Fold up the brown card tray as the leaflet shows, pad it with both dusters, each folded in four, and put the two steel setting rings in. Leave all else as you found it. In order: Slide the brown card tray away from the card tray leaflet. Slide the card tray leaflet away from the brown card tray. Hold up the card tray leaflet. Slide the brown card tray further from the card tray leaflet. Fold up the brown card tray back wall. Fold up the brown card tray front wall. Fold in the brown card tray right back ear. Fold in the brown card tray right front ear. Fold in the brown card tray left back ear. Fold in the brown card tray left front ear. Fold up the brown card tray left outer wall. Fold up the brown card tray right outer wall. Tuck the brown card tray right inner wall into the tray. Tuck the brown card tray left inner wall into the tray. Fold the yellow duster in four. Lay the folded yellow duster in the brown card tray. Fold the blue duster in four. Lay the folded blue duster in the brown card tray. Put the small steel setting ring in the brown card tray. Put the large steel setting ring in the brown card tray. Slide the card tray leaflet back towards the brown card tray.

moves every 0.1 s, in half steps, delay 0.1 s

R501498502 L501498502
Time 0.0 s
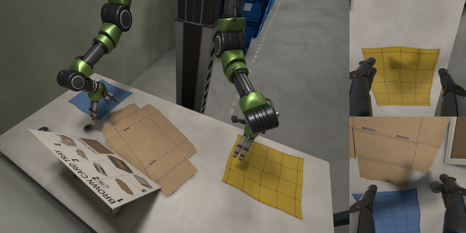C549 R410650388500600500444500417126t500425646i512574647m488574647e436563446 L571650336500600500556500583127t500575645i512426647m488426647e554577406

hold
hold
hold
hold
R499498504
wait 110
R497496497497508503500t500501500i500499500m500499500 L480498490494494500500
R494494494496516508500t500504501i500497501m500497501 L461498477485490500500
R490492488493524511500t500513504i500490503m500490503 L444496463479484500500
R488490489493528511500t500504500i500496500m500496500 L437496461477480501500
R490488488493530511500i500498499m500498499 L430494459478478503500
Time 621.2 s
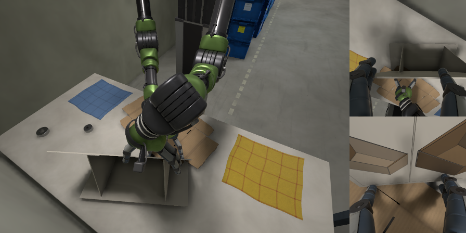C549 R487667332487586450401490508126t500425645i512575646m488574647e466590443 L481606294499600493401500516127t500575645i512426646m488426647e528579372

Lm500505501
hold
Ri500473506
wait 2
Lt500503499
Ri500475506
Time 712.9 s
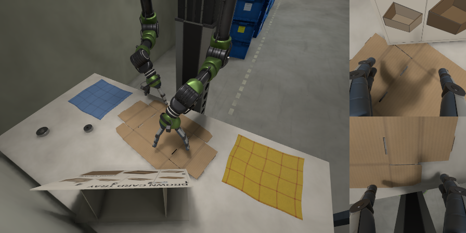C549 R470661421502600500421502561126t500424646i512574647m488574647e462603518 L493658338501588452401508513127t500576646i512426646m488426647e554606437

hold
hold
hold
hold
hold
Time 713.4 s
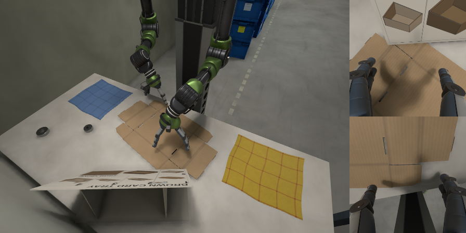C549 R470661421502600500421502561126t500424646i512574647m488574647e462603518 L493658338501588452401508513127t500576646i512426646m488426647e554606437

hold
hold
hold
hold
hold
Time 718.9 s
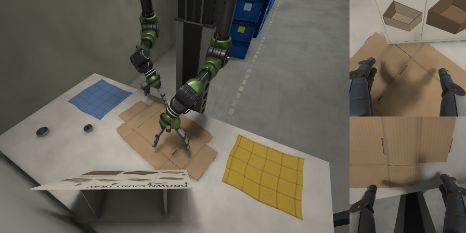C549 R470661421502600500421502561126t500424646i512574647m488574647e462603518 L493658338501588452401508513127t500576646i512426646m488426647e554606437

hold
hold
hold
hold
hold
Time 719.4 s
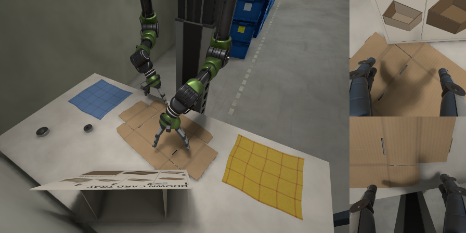C549 R470661421502600500421502561126t500424646i512574647m488574647e462603518 L493658338501588452401508513127t500576646i512426646m488426647e554606437

hold
hold
hold
hold
hold
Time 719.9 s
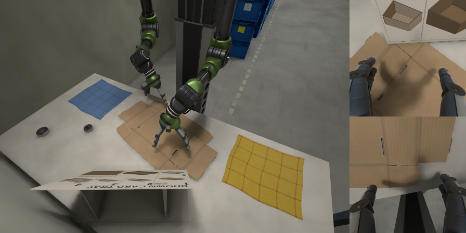C549 R470661421502600500421502561126t500424646i512574647m488574647e462603518 L493658338501588452401508513127t500576646i512426646m488426647e554606437

hold
hold
hold
hold
hold
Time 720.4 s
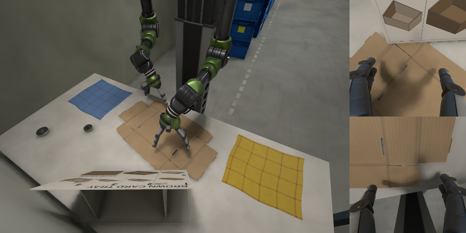C549 R470661421502600500421502561126t500424646i512574647m488574647e462603518 L493658338501588452401508513127t500576646i512426646m488426647e554606437

hold
hold
hold
hold
hold
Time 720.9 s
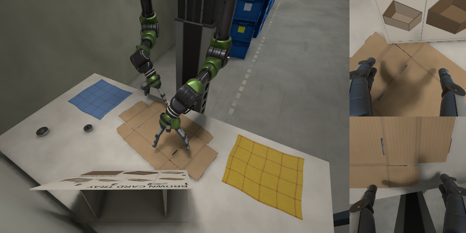C549 R470661421502600500421502561126t500424646i512574647m488574647e462603518 L493658338501588452401508513127t500576646i512426646m488426647e554606437

hold
hold
hold
hold
hold
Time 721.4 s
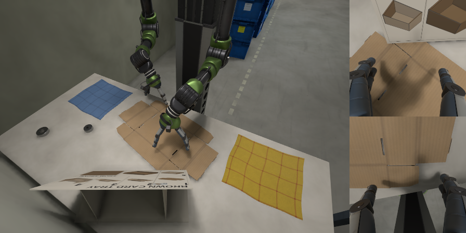C549 R470661421502600500421502561126t500424646i512574647m488574647e462603518 L493658338501588452401508513127t500576646i512426646m488426647e554606437

hold
hold
hold
hold
hold
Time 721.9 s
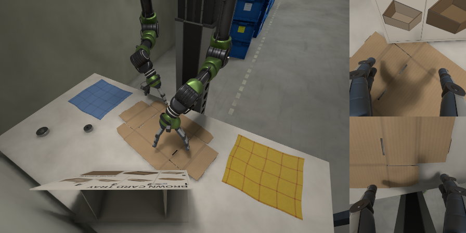C549 R470661421502600500421502561126t500424646i512574647m488574647e462603518 L493658338501588452401508513127t500576646i512426646m488426647e554606437

hold
hold
hold
hold
hold
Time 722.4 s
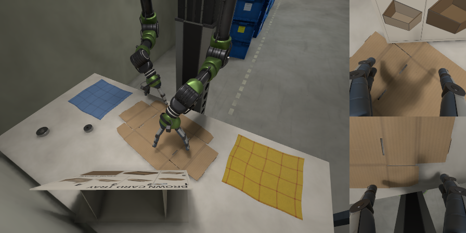C549 R470661421502600500421502561126t500424646i512574647m488574647e462603518 L493658338501588452401508513127t500576646i512426646m488426647e554606437

hold
hold
hold
hold
hold
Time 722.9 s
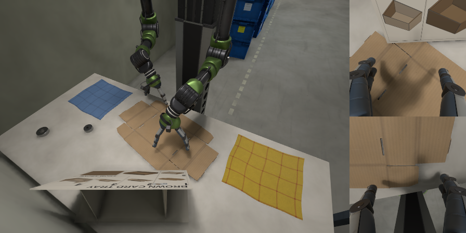C549 R470661421502600500421502561126t500424646i512574647m488574647e462603518 L493658338501588452401508513127t500576646i512426646m488426647e554606437

hold
hold
hold
hold
hold
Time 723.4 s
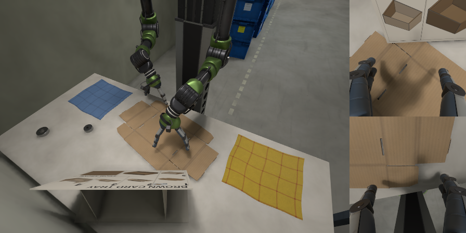C549 R470661421502600500421502561126t500424646i512574647m488574647e462603518 L493658338501588452401508513127t500576646i512426646m488426647e554606437

hold
hold
hold
hold
hold
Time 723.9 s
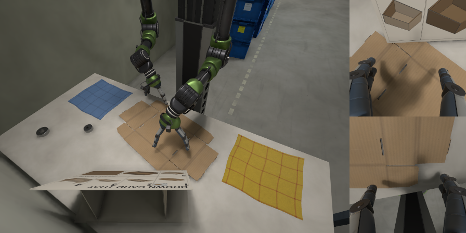C549 R470661421502600500421502561126t500424646i512574647m488574647e462603518 L493658338501588452401508513127t500576646i512426646m488426647e554606437

hold
hold
hold
hold
hold
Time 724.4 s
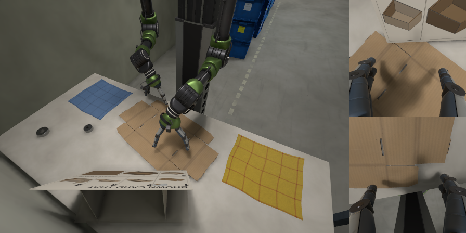C549 R470661421502600500421502561126t500424646i512574647m488574647e462603518 L493658338501588452401508513127t500576646i512426646m488426647e554606437

hold
hold
hold
hold
hold
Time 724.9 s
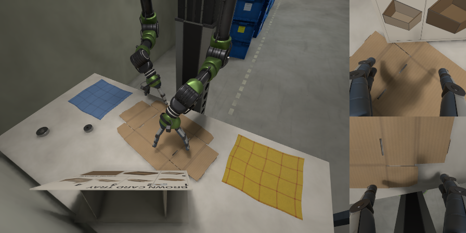C549 R470661421502600500421502561126t500424646i512574647m488574647e462603518 L493658338501588452401508513127t500576646i512426646m488426647e554606437

hold
hold
hold
hold
hold
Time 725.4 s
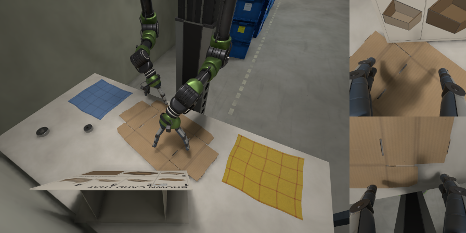C549 R470661421502600500421502561126t500424646i512574647m488574647e462603518 L493658338501588452401508513127t500576646i512426646m488426647e554606437

hold
hold
hold
hold
hold
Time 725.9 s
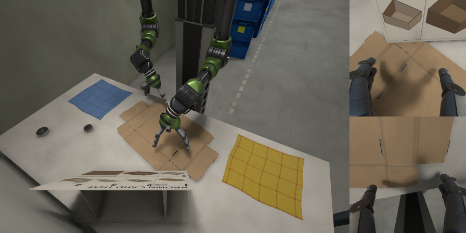C549 R470661421502600500421502561126t500424646i512574647m488574647e462603518 L493658338501588452401508513127t500576646i512426646m488426647e554606437

hold
hold
hold
hold
hold
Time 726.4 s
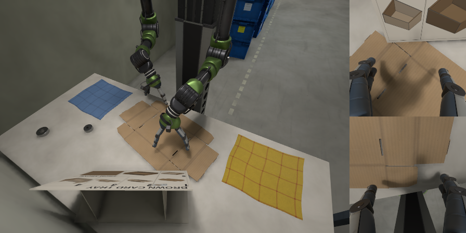C549 R470661421502600500421502561126t500424646i512574647m488574647e462603518 L493658338501588452401508513127t500576646i512426646m488426647e554606437

hold
hold
hold
hold
hold
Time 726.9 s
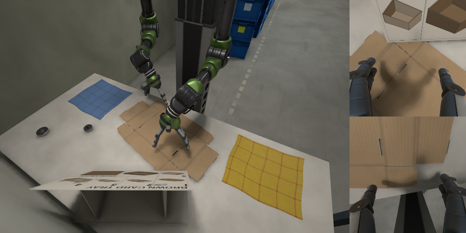C549 R470661421502600500421502561126t500424646i512574647m488574647e462603518 L493658338501588452401508513127t500576646i512426646m488426647e554606437

hold
hold
hold
hold
hold
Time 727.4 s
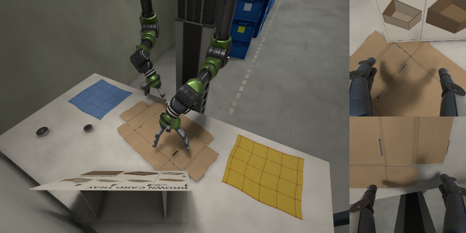C549 R470661421502600500421502561126t500424646i512574647m488574647e462603518 L493658338501588452401508513127t500576646i512426646m488426647e554606437

hold
hold
hold
hold
hold
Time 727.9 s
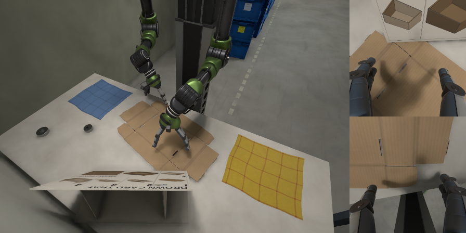C549 R470661421502600500421502561126t500424646i512574647m488574647e462603518 L493658338501588452401508513127t500576646i512426646m488426647e554606437

hold
hold
hold
hold
hold
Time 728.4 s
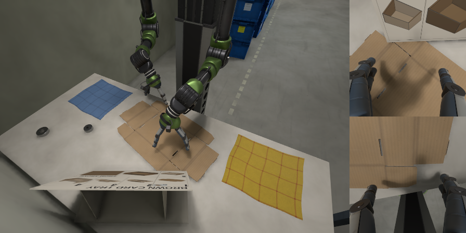C549 R470661421502600500421502561126t500424646i512574647m488574647e462603518 L493658338501588452401508513127t500576646i512426646m488426647e554606437

hold
hold
hold
hold
hold
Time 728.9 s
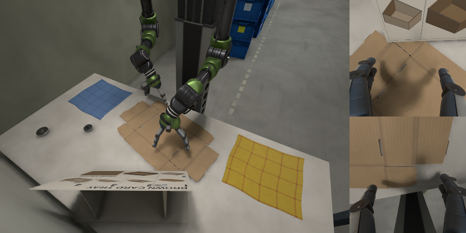C549 R470661421502600500421502561126t500424646i512574647m488574647e462603518 L493658338501588452401508513127t500576646i512426646m488426647e554606437

hold
hold
hold
hold
hold
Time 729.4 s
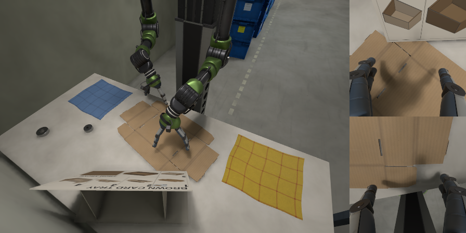C549 R470661421502600500421502561126t500424646i512574647m488574647e462603518 L493658338501588452401508513127t500576646i512426646m488426647e554606437

hold
hold
hold
hold
hold
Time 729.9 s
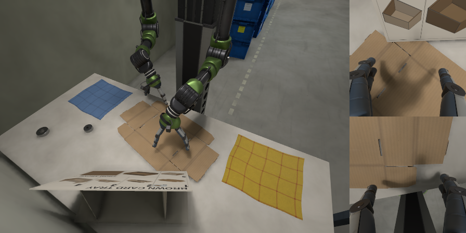C549 R470661421502600500421502561126t500424646i512574647m488574647e462603518 L493658338501588452401508513127t500576646i512426646m488426647e554606437

hold
hold
hold
hold
hold
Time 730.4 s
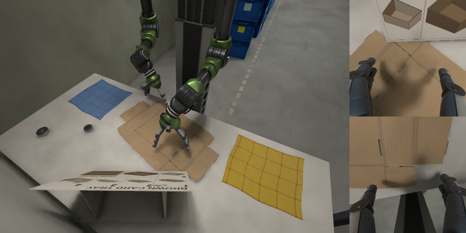C549 R470661421502600500421502561126t500424646i512574647m488574647e462603518 L493658338501588452401508513127t500576646i512426646m488426647e554606437

hold
hold
hold
hold
hold
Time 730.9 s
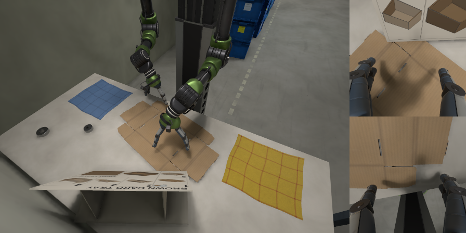C549 R470661421502600500421502561126t500424646i512574647m488574647e462603518 L493658338501588452401508513127t500576646i512426646m488426647e554606437

hold
hold
hold
hold
hold
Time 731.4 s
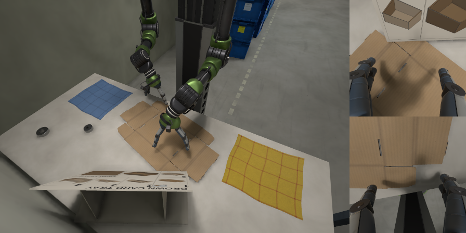C549 R470661421502600500421502561126t500424646i512574647m488574647e462603518 L493658338501588452401508513127t500576646i512426646m488426647e554606437

hold
hold
hold
hold
hold
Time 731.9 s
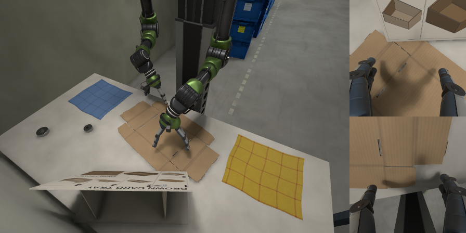C549 R470661421502600500421502561126t500424646i512574647m488574647e462603518 L493658338501588452401508513127t500576646i512426646m488426647e554606437

hold
hold
hold
hold
hold
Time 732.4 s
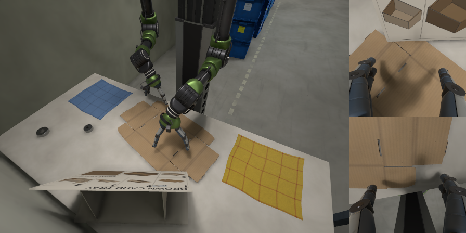C549 R470661421502600500421502561126t500424646i512574647m488574647e462603518 L493658338501588452401508513127t500576646i512426646m488426647e554606437

hold
hold
hold
hold
hold
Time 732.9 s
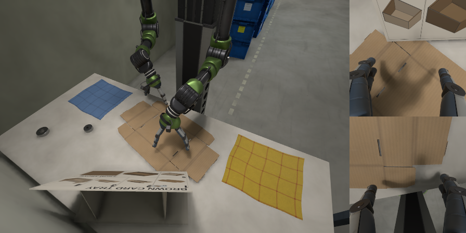C549 R470661421502600500421502561126t500424646i512574647m488574647e462603518 L493658338501588452401508513127t500576646i512426646m488426647e554606437

hold
hold
hold
hold
hold
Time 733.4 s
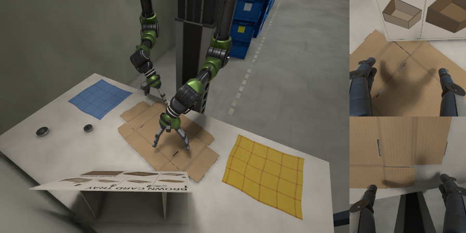C549 R470661421502600500421502561126t500424646i512574647m488574647e462603518 L493658338501588452401508513127t500576646i512426646m488426647e554606437

hold
hold
hold
hold
hold
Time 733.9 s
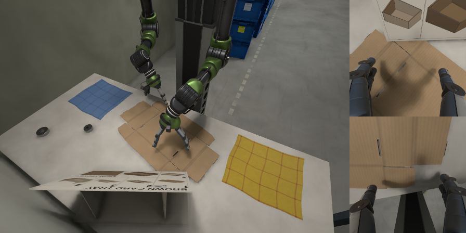C549 R470661421502600500421502561126t500424646i512574647m488574647e462603518 L493658338501588452401508513127t500576646i512426646m488426647e554606437

hold
hold
hold
hold
hold
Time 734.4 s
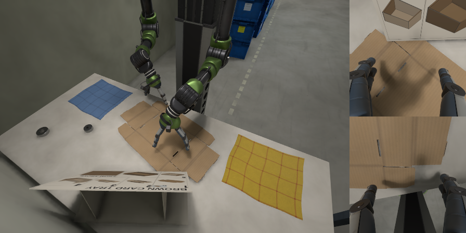C549 R470661421502600500421502561126t500424646i512574647m488574647e462603518 L493658338501588452401508513127t500576646i512426646m488426647e554606437

hold
hold
hold
hold
hold
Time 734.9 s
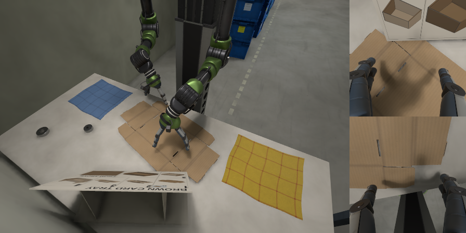C549 R470661421502600500421502561126t500424646i512574647m488574647e462603518 L493658338501588452401508513127t500576646i512426646m488426647e554606437

hold
hold
hold
hold
hold
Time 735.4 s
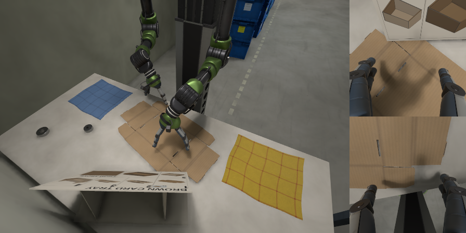C549 R470661421502600500421502561126t500424646i512574647m488574647e462603518 L493658338501588452401508513127t500576646i512426646m488426647e554606437

hold
hold
hold
hold
hold
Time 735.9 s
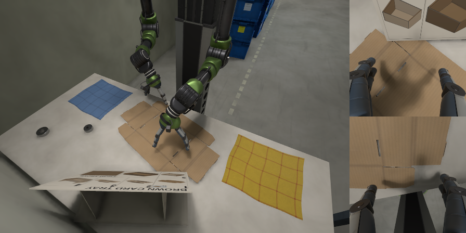C549 R470661421502600500421502561126t500424646i512574647m488574647e462603518 L493658338501588452401508513127t500576646i512426646m488426647e554606437

hold
hold
hold
hold
hold
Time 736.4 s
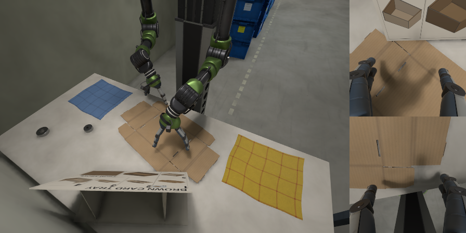C549 R470661421502600500421502561126t500424646i512574647m488574647e462603518 L493658338501588452401508513127t500576646i512426646m488426647e554606437

hold
hold
hold
hold
hold
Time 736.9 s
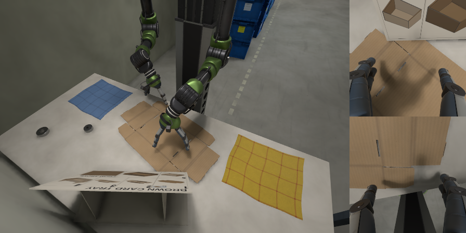C549 R470661421502600500421502561126t500424646i512574647m488574647e462603518 L493658338501588452401508513127t500576646i512426646m488426647e554606437

hold
hold
hold
hold
hold
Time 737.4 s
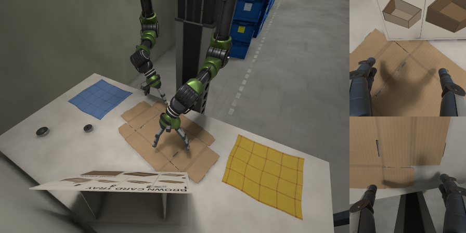C549 R470661421502600500421502561126t500424646i512574647m488574647e462603518 L493658338501588452401508513127t500576646i512426646m488426647e554606437

hold
hold
hold
hold
hold
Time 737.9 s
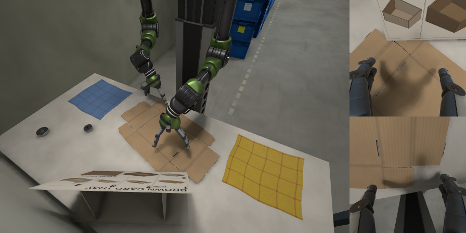C549 R470661421502600500421502561126t500424646i512574647m488574647e462603518 L493658338501588452401508513127t500576646i512426646m488426647e554606437

hold
hold
hold
hold
hold
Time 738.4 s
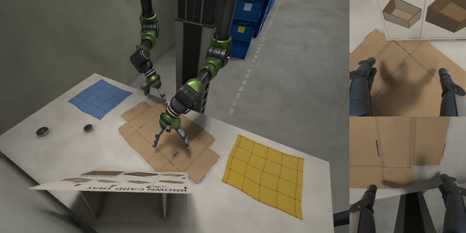C549 R470661421502600500421502561126t500424646i512574647m488574647e462603518 L493658338501588452401508513127t500576646i512426646m488426647e554606437

hold
hold
hold
hold
hold
